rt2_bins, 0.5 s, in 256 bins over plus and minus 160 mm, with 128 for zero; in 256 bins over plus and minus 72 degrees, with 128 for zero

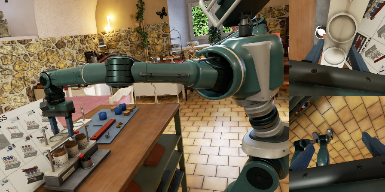R 349 -329 982, 0 0 -100, 0 -100 0, 110. L 503 556 1028, 1 0 -100, 92 40 1, 58. Base. Camera -309 942 1341, 67 -70 -25, -74 -66 -13

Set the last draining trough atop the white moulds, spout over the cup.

0 128 128 128 128 128 128 0 128 128 104 128 128 128 142 128 128 128
